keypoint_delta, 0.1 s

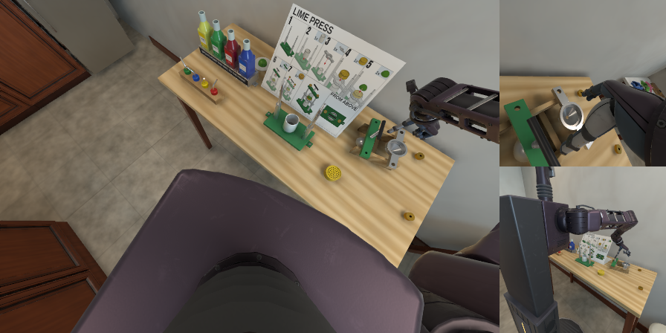R 524 497 287, -2 100 2, 100 2 -7, 81, tips 13 -10 103, 20 88 105, 5 89 105, -8 34 55, -18 33 50. Base. Camera 640, 0 95 31, 100 0 0

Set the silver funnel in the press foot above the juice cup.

R525530486504502506503498491t500500500i500500500m500500500r500500500l500500500 B500500500
